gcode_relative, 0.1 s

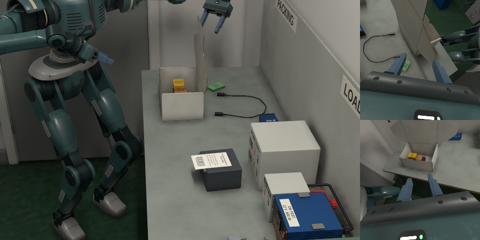R 370 -110 272, 21 79 -58, 97 -26 0, 40. L 388 408 251, 10 -69 -72, -99 -16 1, 68. Base. Camera 1736 -1142 1013, -60 62 -50, 72 70 0

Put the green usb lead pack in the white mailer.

T2 G91 G1 X7.9 Y3.9 Z-21.0 A-0.5 B-0.1 C-2.6 S67.8
